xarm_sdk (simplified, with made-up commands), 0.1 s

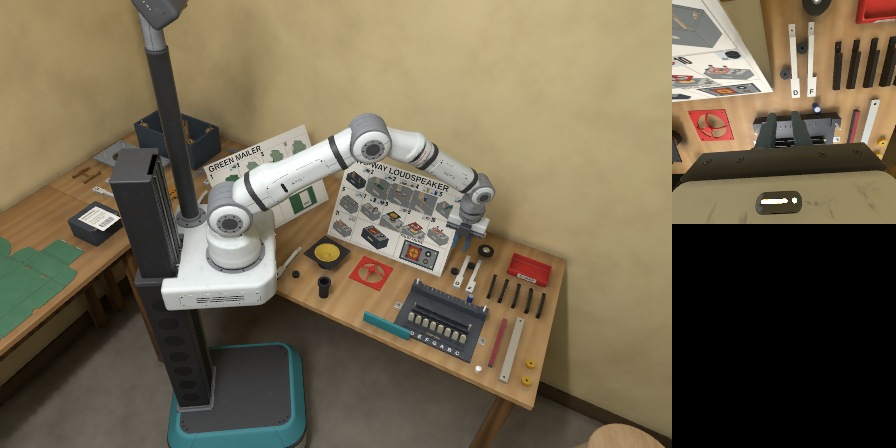R 733 18 969, -1 1 -100, 83 -55 -1, 21. Base. Camera 182 -972 2012, 12 72 -68, 99 -12 5
arm.set_servo_cartesian([733.0, 18.0, 968.5, -179.3, 0.0, 56.4])
arm.set_gripper_position(165)
base.move(0.0, 0.0, 0.0)

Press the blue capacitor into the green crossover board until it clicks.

arm.set_servo_cartesian([752.8, -17.4, 934.1, -179.2, -0.2, 60.3])
base.move(0.1, 0.0, 0.0)
